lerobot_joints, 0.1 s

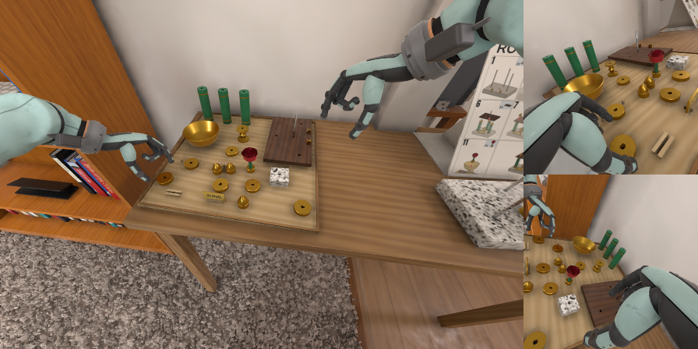R joints 110 75 -52 104 122 -83 59, 603 -130 193, -11 24 -96, 88 48 1, 37, tips 13 5 105, 13 74 106, 5 37 63. L joints 84 83 -54 91 139 -63 17, 634 241 49, -25 -44 -86, -87 49 0, 38, tips 12 -5 105, 13 -73 105, 5 -37 62. Torso joints 45. Base. Head 0 21. Camera 317 0 371, 68 0 -74, 0 -100 0
{"right_j1.pos": 109.7, "right_j2.pos": 74.9, "right_j3.pos": -52.1, "right_j4.pos": 103.5, "right_j5.pos": 122.0, "right_j6.pos": -83.5, "right_j7.pos": 58.7, "right_grip.pos": 46, "right_thumb_x.pos": 12.8, "right_thumb_y.pos": 5.0, "right_thumb_z.pos": 104.7, "right_index_x.pos": 12.8, "right_index_y.pos": 73.6, "right_index_z.pos": 105.6, "right_middle_x.pos": 5.2, "right_middle_y.pos": 36.6, "right_middle_z.pos": 62.9, "left_j1.pos": 84.1, "left_j2.pos": 82.6, "left_j3.pos": -53.5, "left_j4.pos": 90.6, "left_j5.pos": 139.0, "left_j6.pos": -63.2, "left_j7.pos": 16.5, "left_grip.pos": 47, "left_thumb_x.pos": 12.3, "left_thumb_y.pos": -4.9, "left_thumb_z.pos": 104.6, "left_index_x.pos": 12.9, "left_index_y.pos": -73.4, "left_index_z.pos": 105.4, "left_middle_x.pos": 5.5, "left_middle_y.pos": -37.0, "left_middle_z.pos": 62.1, "t1.pos": 45.4, "forward.pos": 0.0, "left.pos": 0.0, "turn_left.pos": 0.0, "pan.pos": -0.1, "tilt.pos": 21.4}

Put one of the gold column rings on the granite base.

{"right_j1.pos": 108.2, "right_j2.pos": 75.5, "right_j3.pos": -51.9, "right_j4.pos": 105.3, "right_j5.pos": 120.9, "right_j6.pos": -81.6, "right_j7.pos": 59.6, "right_grip.pos": 46, "right_thumb_x.pos": 12.6, "right_thumb_y.pos": 4.5, "right_thumb_z.pos": 104.6, "right_index_x.pos": 12.7, "right_index_y.pos": 74.1, "right_index_z.pos": 105.4, "right_middle_x.pos": 5.2, "right_middle_y.pos": 36.2, "right_middle_z.pos": 62.7, "left_j1.pos": 83.3, "left_j2.pos": 82.4, "left_j3.pos": -53.5, "left_j4.pos": 90.8, "left_j5.pos": 138.4, "left_j6.pos": -62.3, "left_j7.pos": 15.9, "left_grip.pos": 42, "left_thumb_x.pos": 13.3, "left_thumb_y.pos": -8.9, "left_thumb_z.pos": 104.6, "left_index_x.pos": 12.9, "left_index_y.pos": -68.4, "left_index_z.pos": 105.4, "left_middle_x.pos": 5.5, "left_middle_y.pos": -37.0, "left_middle_z.pos": 62.0, "t1.pos": 45.4, "forward.pos": 0.0, "left.pos": 0.0, "turn_left.pos": 0.0, "pan.pos": 0.0, "tilt.pos": 21.5}
